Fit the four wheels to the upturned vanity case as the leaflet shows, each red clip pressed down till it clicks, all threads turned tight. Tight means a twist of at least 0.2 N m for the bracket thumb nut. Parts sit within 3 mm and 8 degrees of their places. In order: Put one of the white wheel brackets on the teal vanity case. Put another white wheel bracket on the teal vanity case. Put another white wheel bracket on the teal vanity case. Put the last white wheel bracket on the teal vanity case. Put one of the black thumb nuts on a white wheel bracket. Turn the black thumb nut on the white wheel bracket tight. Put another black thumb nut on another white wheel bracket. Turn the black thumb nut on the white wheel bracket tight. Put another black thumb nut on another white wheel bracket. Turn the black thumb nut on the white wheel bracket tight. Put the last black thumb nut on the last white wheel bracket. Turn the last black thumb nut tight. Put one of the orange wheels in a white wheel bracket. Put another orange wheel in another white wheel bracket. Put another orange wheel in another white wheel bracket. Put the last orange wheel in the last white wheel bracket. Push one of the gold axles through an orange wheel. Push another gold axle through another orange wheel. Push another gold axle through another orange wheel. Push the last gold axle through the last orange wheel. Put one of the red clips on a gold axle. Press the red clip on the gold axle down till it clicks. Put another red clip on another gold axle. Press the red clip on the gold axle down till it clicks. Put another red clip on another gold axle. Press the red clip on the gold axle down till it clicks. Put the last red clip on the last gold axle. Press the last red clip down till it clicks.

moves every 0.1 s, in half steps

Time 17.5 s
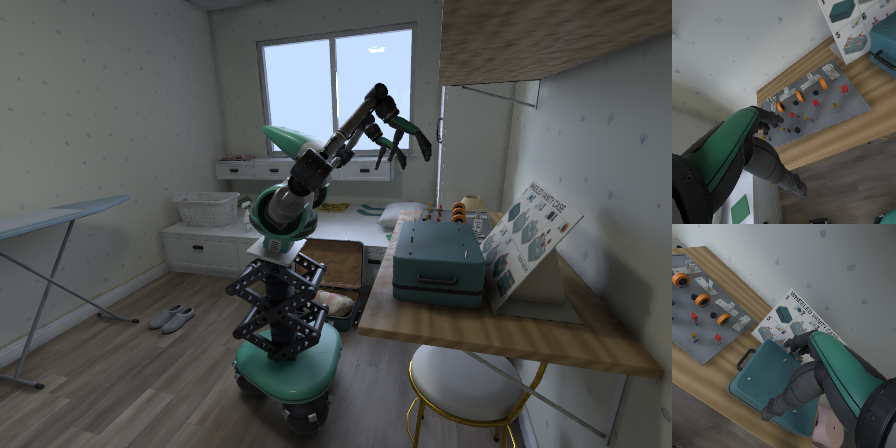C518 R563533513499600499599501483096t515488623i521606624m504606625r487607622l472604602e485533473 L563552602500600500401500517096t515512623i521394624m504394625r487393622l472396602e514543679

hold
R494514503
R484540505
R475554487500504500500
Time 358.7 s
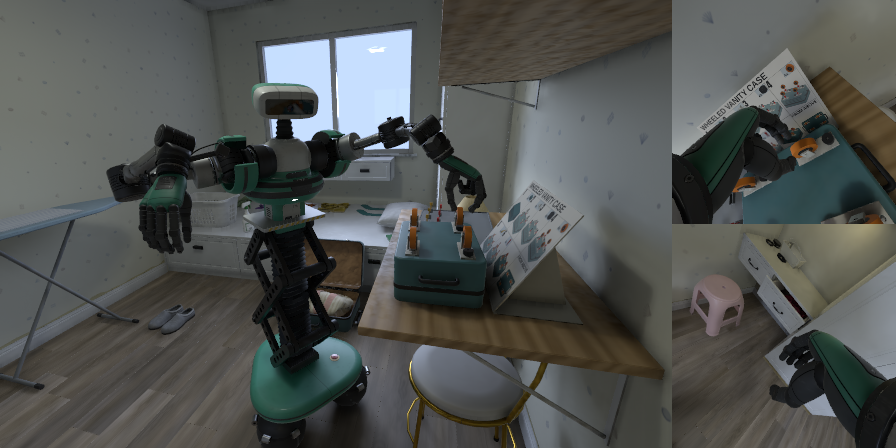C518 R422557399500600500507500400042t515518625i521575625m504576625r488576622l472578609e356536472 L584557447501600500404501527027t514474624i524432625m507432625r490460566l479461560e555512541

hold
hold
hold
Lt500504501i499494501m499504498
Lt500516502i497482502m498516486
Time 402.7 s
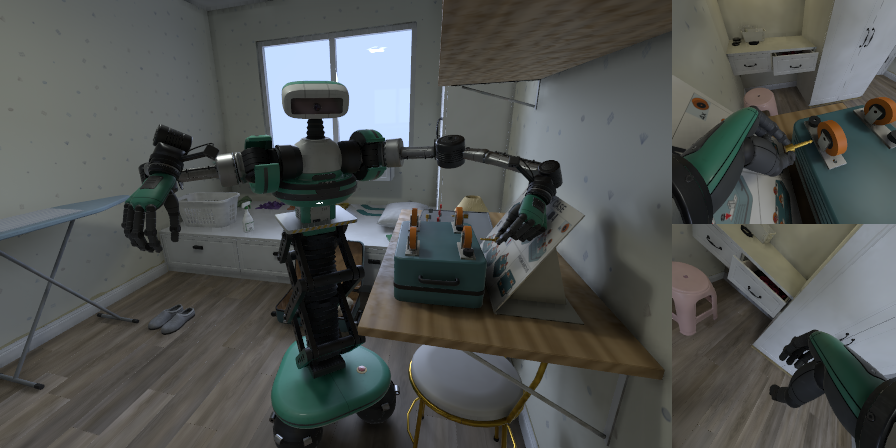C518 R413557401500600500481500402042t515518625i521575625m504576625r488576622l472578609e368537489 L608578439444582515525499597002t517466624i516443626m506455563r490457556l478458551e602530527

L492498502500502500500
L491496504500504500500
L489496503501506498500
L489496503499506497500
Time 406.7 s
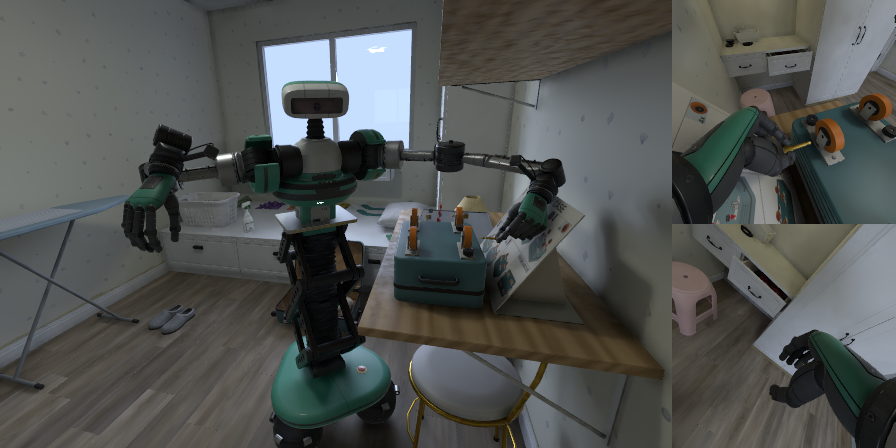C518 R413557401500600500481500402042t515518625i521575625m504576625r488576622l472578609e368537489 L608577440446582517530499595002t516466624i517443626m506455563r490457556l478458551e601534525

L494496503500498496500
L491494504498496495500
L490492506498496495500
L490492506498496495500
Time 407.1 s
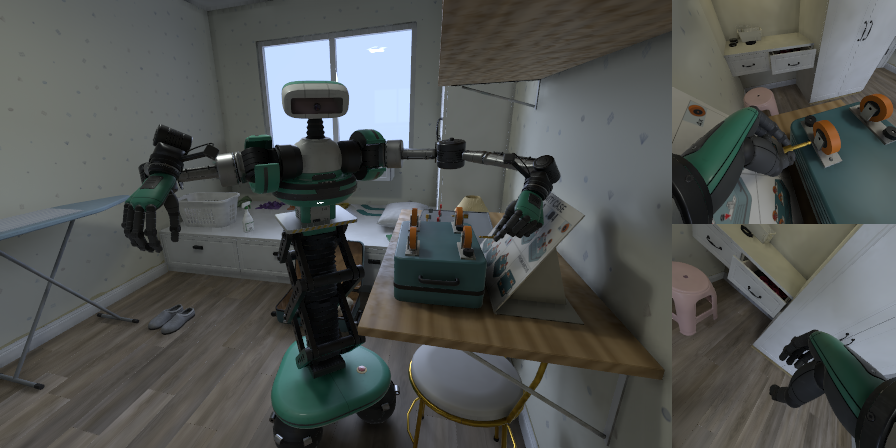C518 R413557401500600500481500402042t515518625i521575625m504576625r488576622l472578609e368537489 L606576441449584516527499596002t516466624i517443626m506455563r490457556l478458551e604532531

L490492506498498495500e511500526
L490494506498498495500e510504524
L491494504498496495500
L491492504
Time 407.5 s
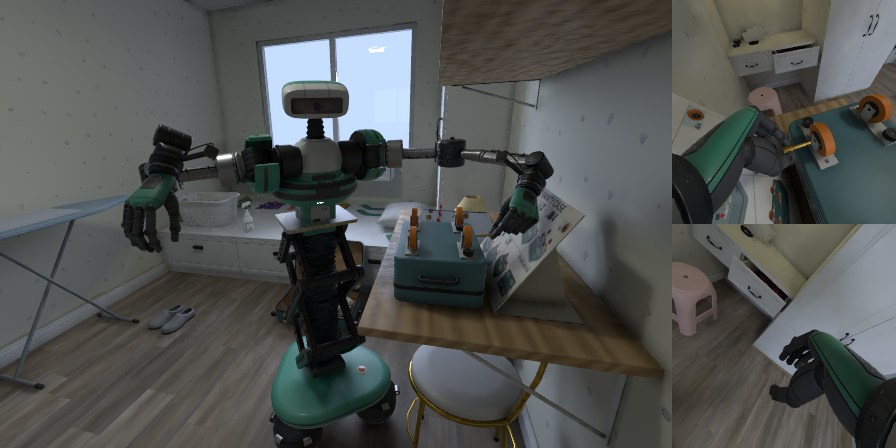C518 R413557401500600500481500402042t515518625i521575625m504576625r488576622l472578609e368537489 L604575442452586513525499597002t516466624i517443626m506455563r490457556l478458551e606532536

L490496506
L491498504
L492500502
L493502501
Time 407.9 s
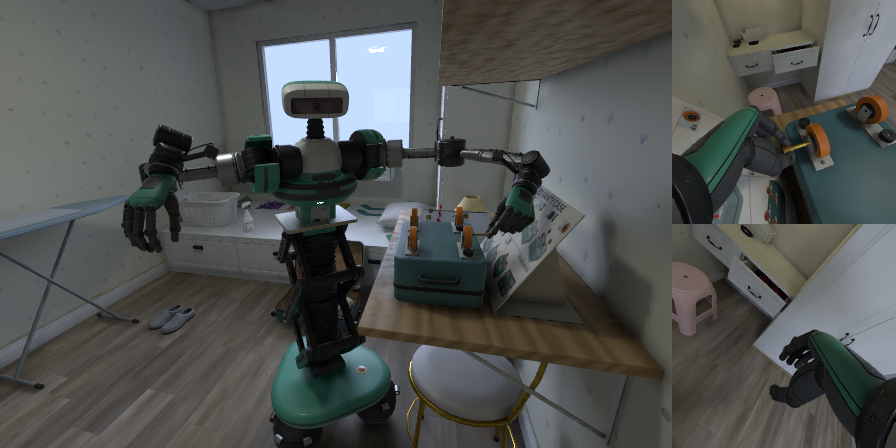C518 R413557401500600500481500402042t515518625i521575625m504576625r488576622l472578609e368537489 L602575442452586513525499597002t516466624i517443626m506455563r490457556l478458551e606531538

L496504500
L496502500
L493498501
L489498503
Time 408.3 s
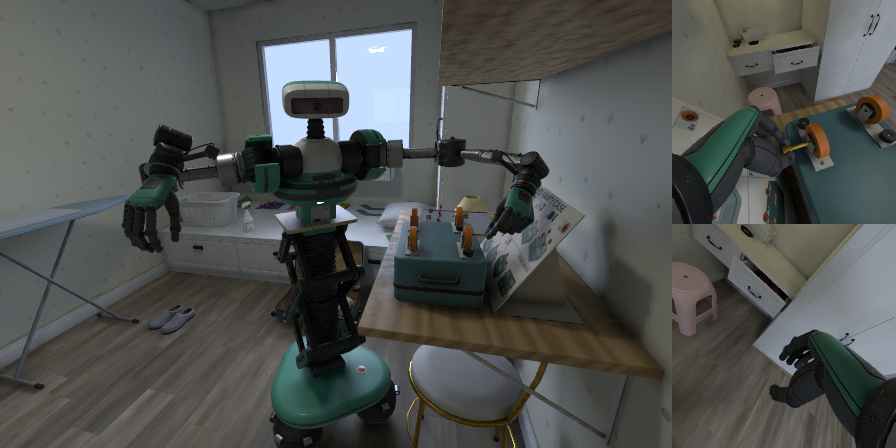C518 R413557401500600500481500402042t515518625i521575625m504576625r488576622l472578609e368537489 L602576442451586513524499597002t515466624i516443626m506455563r490457556l478458551e607532539

L499498502
L500500500
Lt499492497
hold
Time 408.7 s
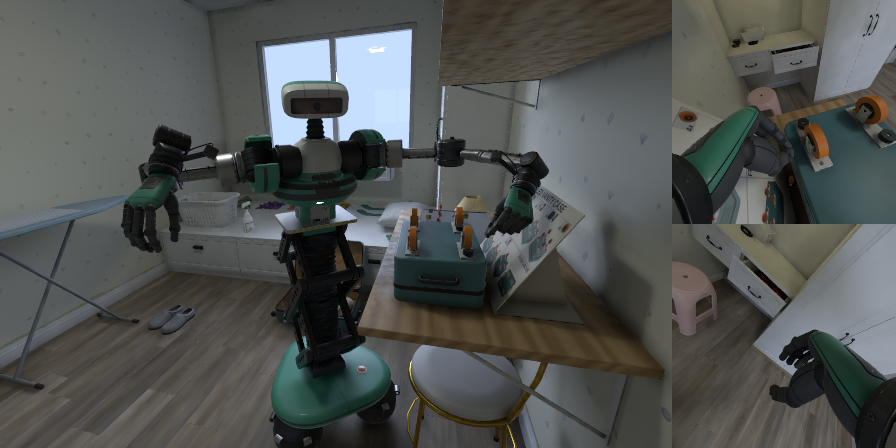C518 R413557401500600500481500402042t515518625i521575625m504576625r488576622l472578609e368537489 L601576442451586513525499597000t516461622i517450624m506455563r490457556l478458551e607532538

hold
Li501509496
hold
Lt500495499i501506498m500499499r500500499
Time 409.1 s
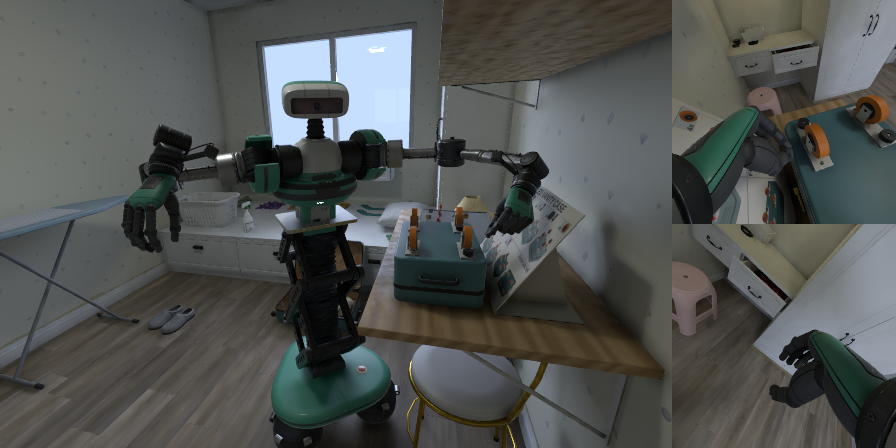C518 R413557401500600500481500402042t515518625i521575625m504576625r488576622l472578609e368537489 L602576442451586513525499597000t516461622i517450624m506455563r490457556l478458551e607532538

Lt499501502i500498502m500501512r500503510l501503509
hold
Lt500499501
Lt500496500r500500503
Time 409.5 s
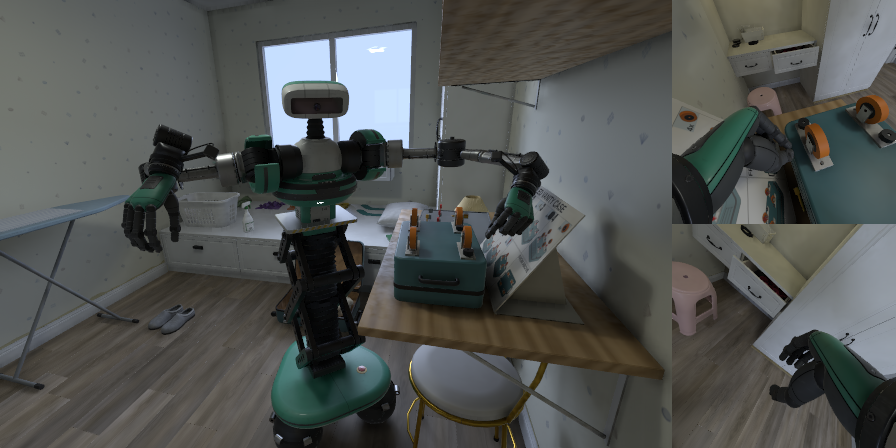C518 R413557401500600500481500402042t515518625i521575625m504576625r488576622l472578609e368537489 L602576442451586513525499597000t515462624i517448626m506457574r490460565l479461559e607532538

Lt500496500
Lt500498500i500504499
Lt501493498i501510497m500500498r500500499l500500499
L500498500t501495498i501508498m500500497r500500498l501500498
L504482500t500498499i500503499r500500498
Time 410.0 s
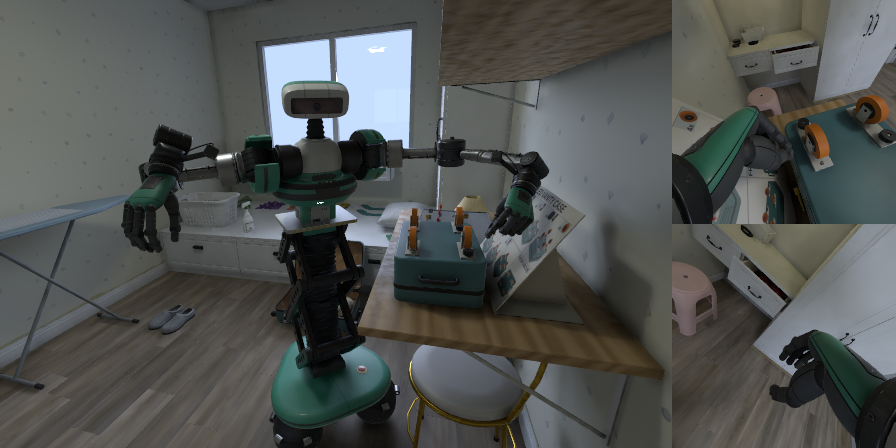C518 R413557401500600500481500402042t515518625i521575625m504576625r488576622l472578609e368537489 L602576442451586513525499597000t515460625i517449625m506456573r490460565l479461559e607532538

L510462499t500506500i499492501m500500501r500500499l501500500
L516460500501508494500t500512500i498483501m500500502r500500502l500500502
L517470502505516487500t500512500i498482500m500500502
L517482502508524481500i499489499
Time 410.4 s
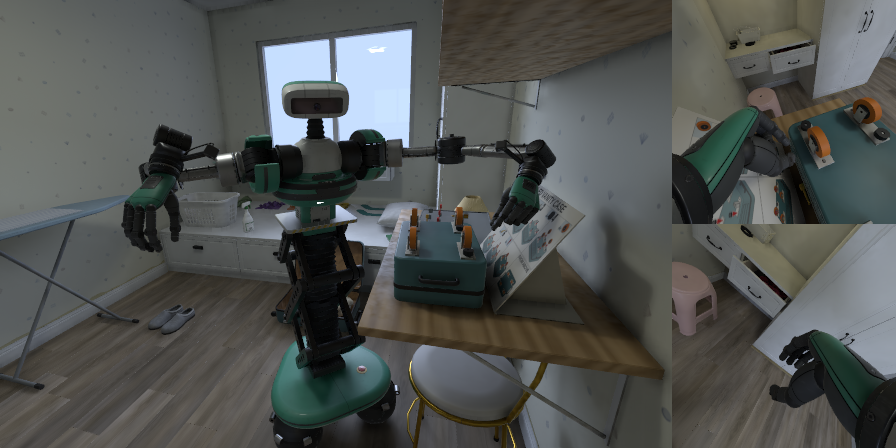C518 R413556401500600500481500402042t515518625i521575625m504576625r488576622l472578609e368537489 L605568442456588517530496595009t515471625i515437626m506456574r490460566l479461559e605529535

L517490502507528479500
L515492501507530479500
L515494501509530480500
L514496503510530478500
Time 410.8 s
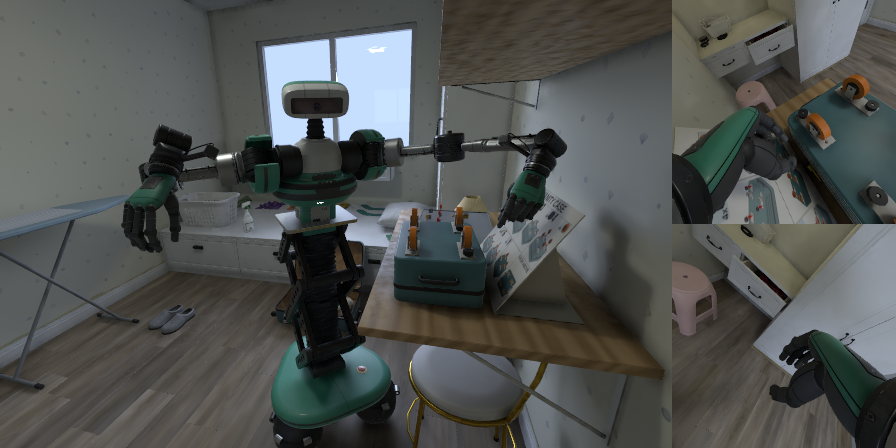C518 R413557401500600500481500402042t515518625i521575625m504576625r488576622l472578609e368537489 L609566443476592530548485586014t515474625i515433626m506456574r490460566l479461560e599526523

L514498503508530477500
L514498503508530477500
L514498503507530479500
L513498505507530479500
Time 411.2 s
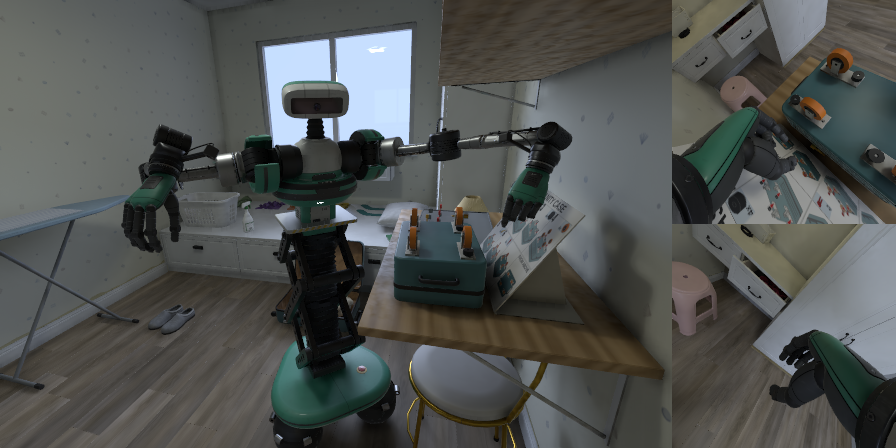C518 R413557401500600500481500402042t515518625i521575625m504576625r488576622l472578609e368537489 L613566444499592538563471572015t515474625i515433626m506456574r490460566l479461560e592523514

L515498506508530477500
L515498506508530477500
L513500505508530477500
L513500505507530479500
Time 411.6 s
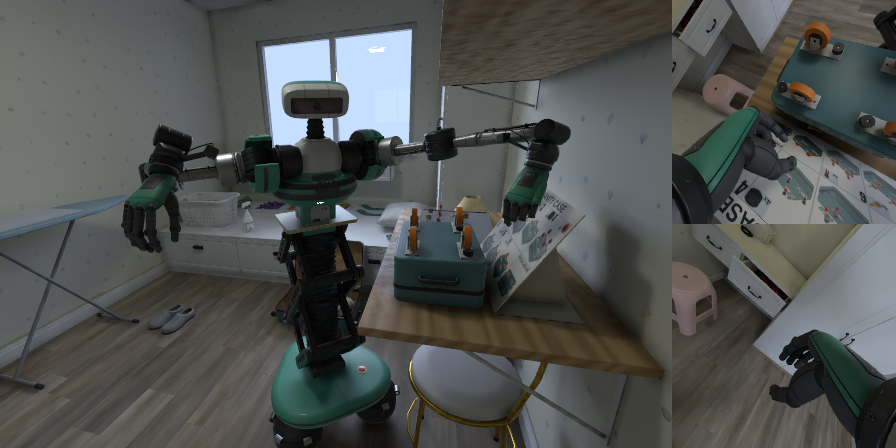C518 R413557401500600500481500402042t515518625i521575625m504576625r488576622l472578609e368537489 L618565446524588541571455555015t515474625i515433626m506456574r490460566l479461560e587522509

L515500506507528479500
L515500506508528477500
L517500507508530477500e505482507
L515500506509530480500
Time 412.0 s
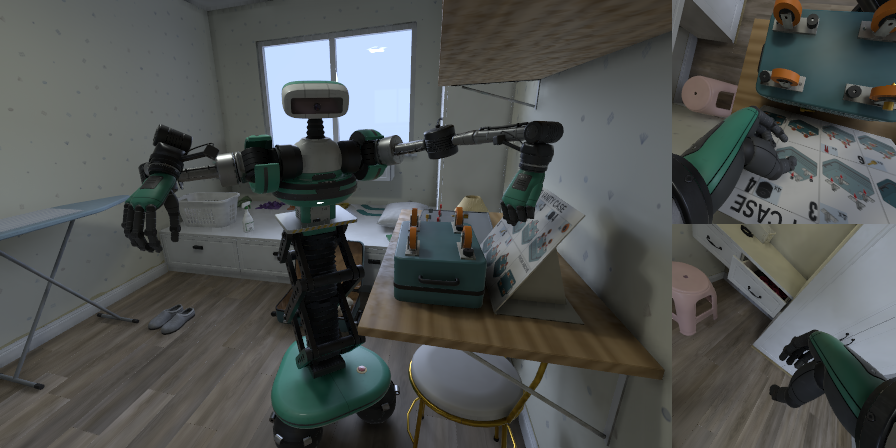C518 R413557401500600500481500402042t515518625i521575625m504576625r488576622l472578609e368537489 L621565447544581539572442538015t515474625i515433626m506456574r490460566l479461560e587519510

L514500508507530479500
L514502508507530479500
L517500507507530479500
L517502507507528479500
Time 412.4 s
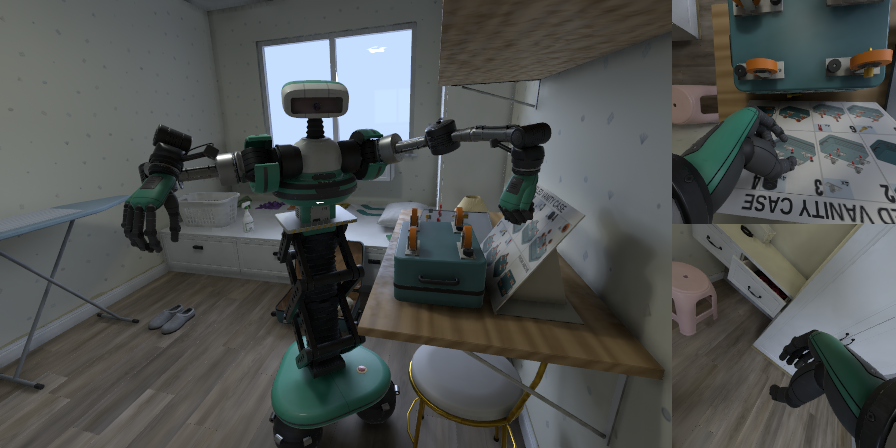C518 R413557401500600500481500402042t515518625i521575625m504576625r488576622l472578609e368537489 L626565448564570532568429518015t515474625i515433626m506456574r490460566l479461560e590517513

L516500509507528479500
L518500510507528479500
L516502509507528479500e511482522
L519502508505524482500e511488517
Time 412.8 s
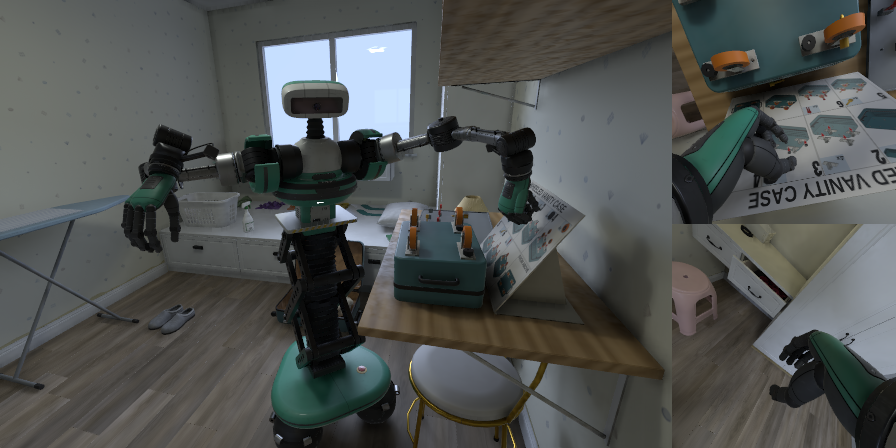C518 R413557401500600500481500402042t515518625i521575625m504576625r488576622l472578609e368537489 L631565449582554518556417497015t515474625i515433626m506456574r490460566l479461560e593514518

L520500509504516489500e508492514
L515500506503508495500e505498507
L508498502
L502500501
